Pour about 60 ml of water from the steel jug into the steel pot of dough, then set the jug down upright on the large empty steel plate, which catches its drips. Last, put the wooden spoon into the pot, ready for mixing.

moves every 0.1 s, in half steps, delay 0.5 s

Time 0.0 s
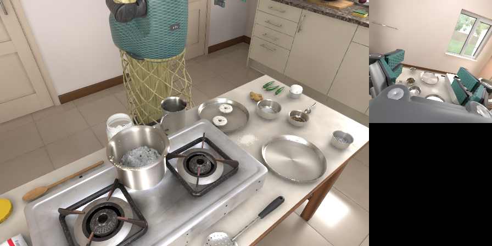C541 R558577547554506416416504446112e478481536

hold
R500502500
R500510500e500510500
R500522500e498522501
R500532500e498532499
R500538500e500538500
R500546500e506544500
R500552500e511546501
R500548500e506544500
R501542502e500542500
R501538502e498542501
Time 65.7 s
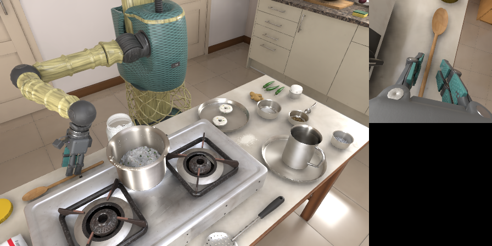C541 R396682398466591475442501582041e327643492

hold
hold
hold
hold
hold
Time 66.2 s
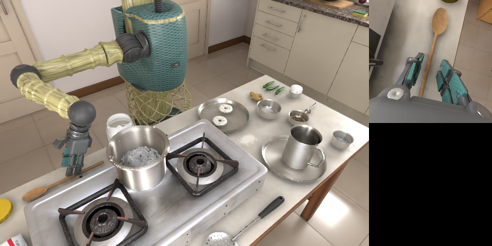C541 R396682398466591475442501582041e327643492

hold
hold
hold
hold
hold
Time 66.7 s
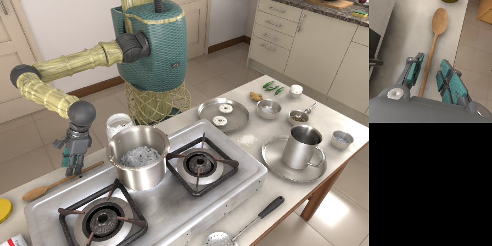C541 R396682398466591475442501582041e327643491

hold
hold
hold
hold
hold
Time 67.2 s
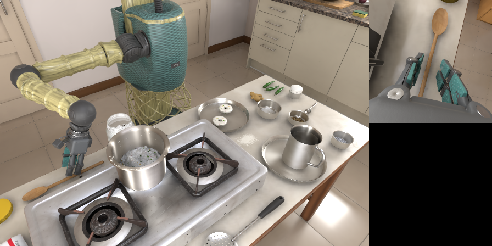C541 R396682398466591475442501581041e327643491

hold
hold
R501500502
R501504502
R502508499
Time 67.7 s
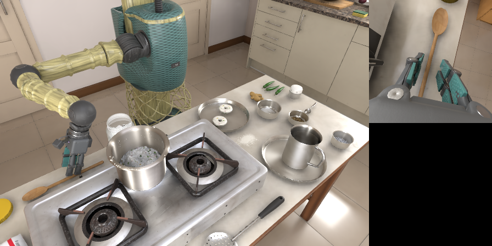C541 R396682398466591475442501582041e327643491

R502510499500498500500
R501510502
R501510502
R502510501
R502510501
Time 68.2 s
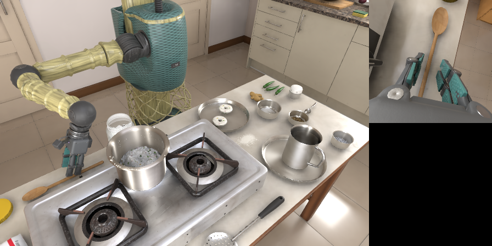C541 R396683398466591475442501581041e327643492

R501510502
R501510502
R502510501
R502510501
R501510502
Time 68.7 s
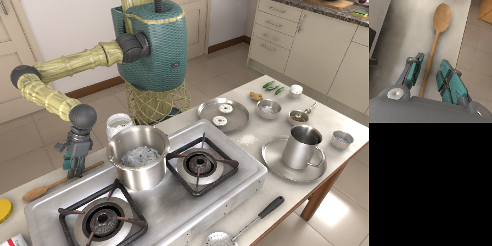C541 R396686398466591475441500581041e326644492

R501510502
R501498502
hold
hold
hold
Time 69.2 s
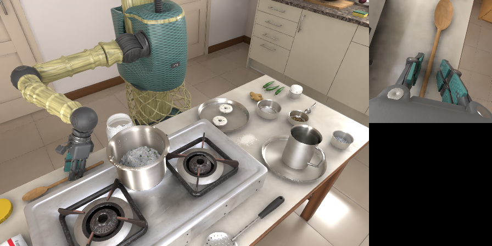C541 R397689398466591475441501581041e326645492

R500500500
hold
hold
hold
R500496500501500502460
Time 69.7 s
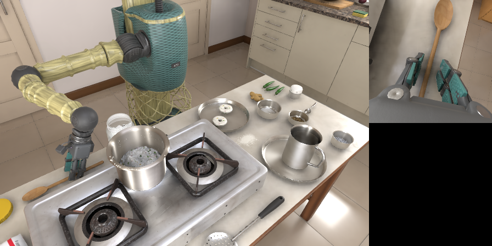C541 R397689398466591475441501581041e326645492

hold
R502498501
hold
hold
hold
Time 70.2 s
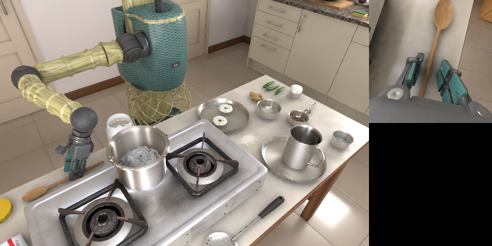C541 R396689398466591475441500581041e326645492

hold
hold
hold
hold
hold
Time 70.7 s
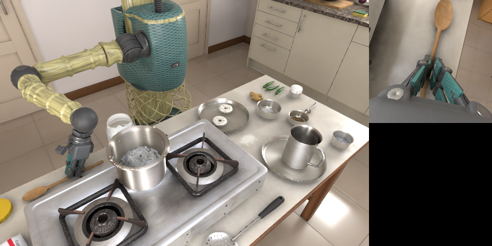C541 R396689398465591475441500581011e327644492

hold
R503498503
R503496503
hold
hold
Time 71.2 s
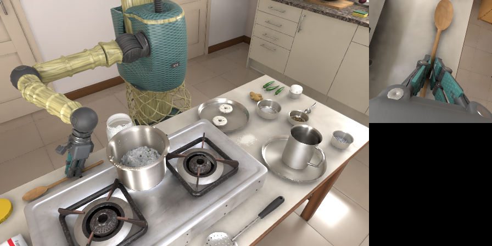C541 R396689398466591475441500581011e327644492

hold
R504488501499500498500
R506472500
R511450501501498498500
R515430500501498498500
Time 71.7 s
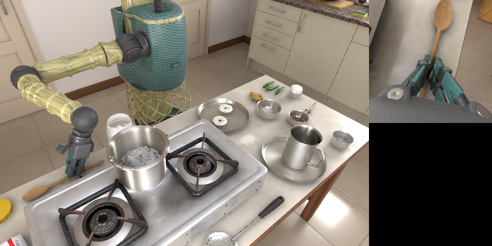C541 R397689398466591475441500581011e327644492

R519410501501498496500
R523398502501498496500
R525392502501498496500
R525392502501498496500
R525392502503498495500
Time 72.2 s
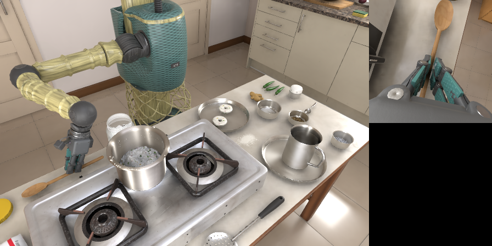C541 R398679398468591475441501580011e328641491

R525394502502498493500
R527396501500498494500
R529400501500498494500
R535402499502498493500
R541406499502498491500
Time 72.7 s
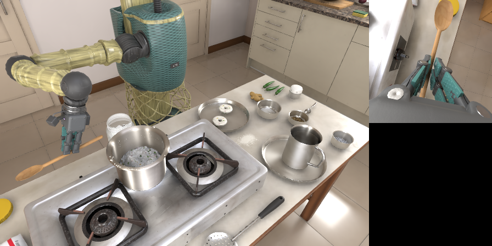C541 R404653398472593476439502579011e331629488

R551412499501496489500
R560420501503496487500
R572432500503496487500
R583442501502494485500
R594452504504494484500
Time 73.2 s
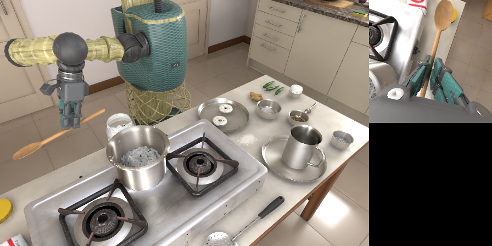C541 R414623399480595478438505578011e340608486

R600460504504494482500
R606472503504494482500
R606482503504494482500
R607492505504494482500
R605498505504494482500e548490477
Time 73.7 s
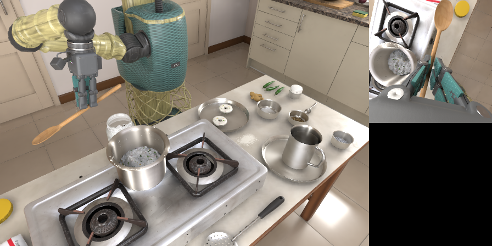C541 R434605399494598480435511575011e353592483

R598510503504494482500
R587524500502496485500
R568540499501496487500
R549552497501498489500
R528554497502498493500
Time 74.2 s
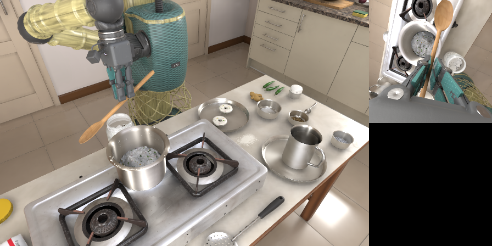C541 R460600400508598484433517572011e365585479

R514552496
R506538498499500498500
R502524499
R498510501
hold
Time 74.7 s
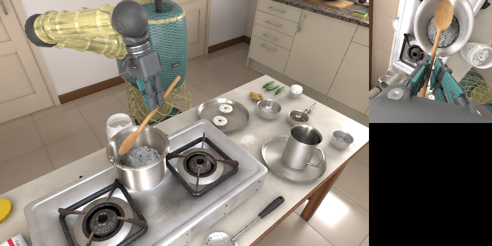C541 R479610399520597487433523571011e374586474

R501498502
hold
hold
R500504500
R501510502
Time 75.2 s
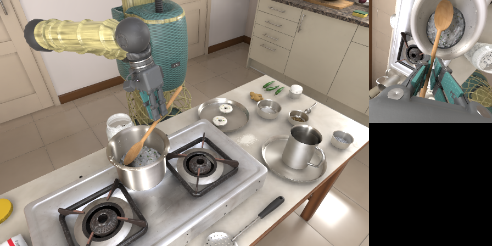C541 R480617398521597488433523570011e373589473

R501518502
R501524502
R500526500
R501526502
R502520501
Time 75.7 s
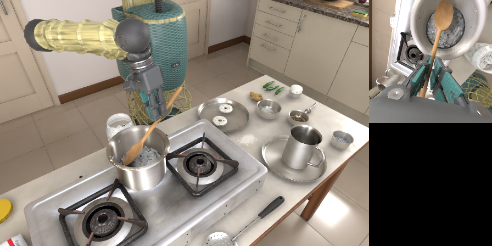C541 R480618398521597488433523570011e373589473

R502512501
hold
hold
R501500502
hold
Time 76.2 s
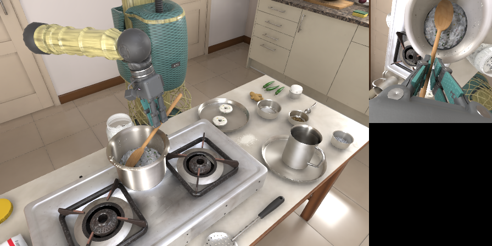C541 R480625399521597487433523570011e371592472

hold
hold
hold
hold
R501498502500500500529
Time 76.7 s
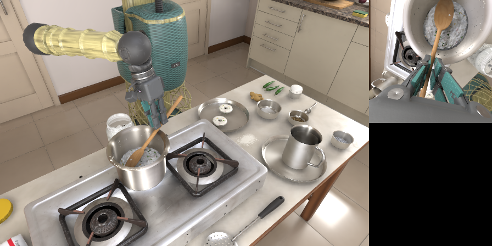C541 R480626399521597487433524570011e371592472

hold
hold
hold
hold
R501492502
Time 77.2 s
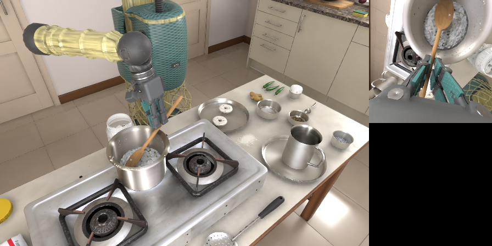C541 R480626399521597487433524570011e371592472

R499484502
R498470507
R495460512500500500505
R491448521
R488442532500500500511
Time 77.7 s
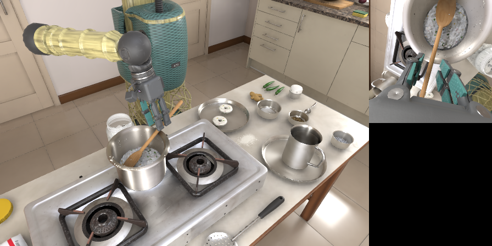C541 R480625399521597487433523570040e371592472

R485440545e481492515
R484444558500500500509
R485450570
R486452580500500500509
R485456585
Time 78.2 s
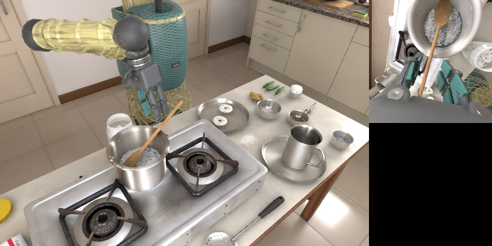C541 R478614403521597487433524570051e369589475

R485460583502500501507
R485466570
R491472558
R493480543
R495486528
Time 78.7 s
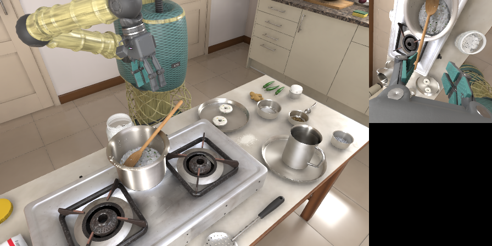C541 R474601422522597486433525570069e361587481

hold
R501498504500498500503
hold
hold
hold
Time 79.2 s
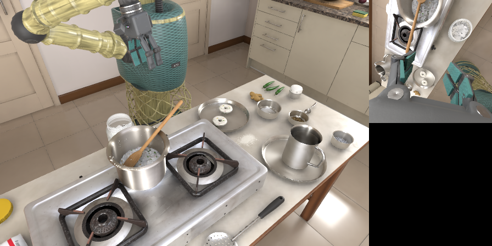C541 R470594436521597487433524571076e356586485

hold
R501500502
hold
hold
hold
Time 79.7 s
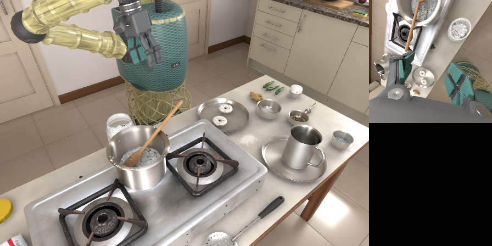C541 R470594437521597487433524570079e356586485

hold
hold
hold
hold
hold
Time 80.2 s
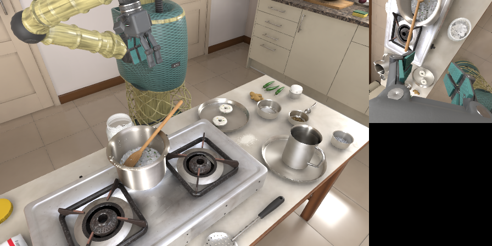C541 R470594437521597487433524570079e356586485

hold
hold
hold
hold
hold
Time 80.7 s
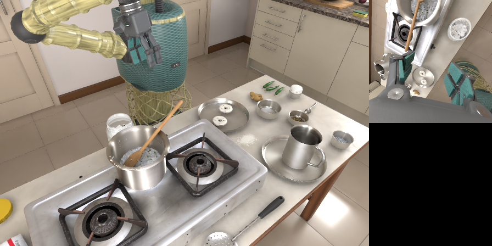C541 R470594437521597487433524570079e356586485

hold
hold
hold
hold
hold
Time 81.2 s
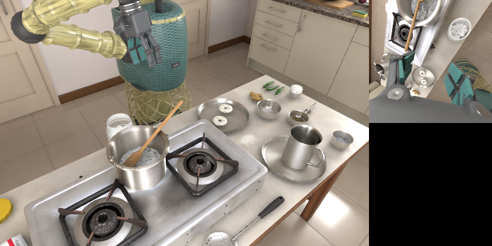C541 R470594437521597487433524570079e356586485

done
